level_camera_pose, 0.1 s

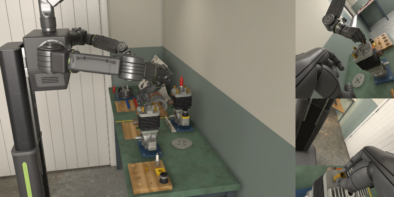R -30 538 1382, -3 100 -1, -87 -2 49, 2, tips 13 30 104, 13 51 105, 5 37 55, -8 35 48, -18 34 44. L -83 463 1633, 17 95 -26, -51 31 80, 18, tips 14 -18 90, 14 -60 91, 5 -36 62, -8 -34 55, -18 -32 50. Base. Camera 776, -1 34 94, 100 2 0
R492635596497600499413498549002t500500500i500500500m500500500r500500500l500500500 L479616658517595474449531580018t500500500i500500500m500500500r500500500l500500500 B500500500

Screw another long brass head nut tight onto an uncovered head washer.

R492635595502600493453507588000t501516494i503484494m500500499r499501499l500500499 Ll501500500
